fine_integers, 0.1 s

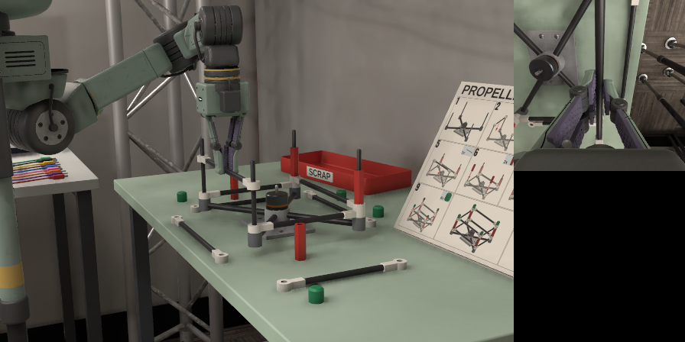R 450 -327 134, 0 1 -100, -97 22 0, 9. Base. Camera -239 -1395 389, 57 80 -21, 81 -58 -3
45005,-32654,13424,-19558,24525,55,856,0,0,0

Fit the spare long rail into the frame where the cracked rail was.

45005,-32653,10224,-19606,24585,-9,0,-1,1,-1
